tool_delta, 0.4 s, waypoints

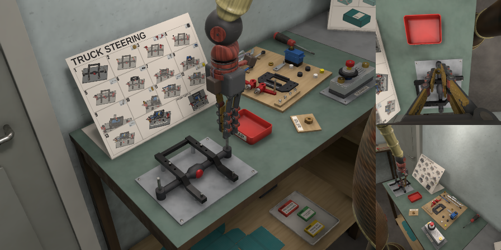R 55 636 810, 1 100 0, 62 -1 -78, 15. Base. Camera 1621, -4 61 79, 100 7 0

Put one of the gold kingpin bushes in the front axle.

R500502510500500500497 B500500500
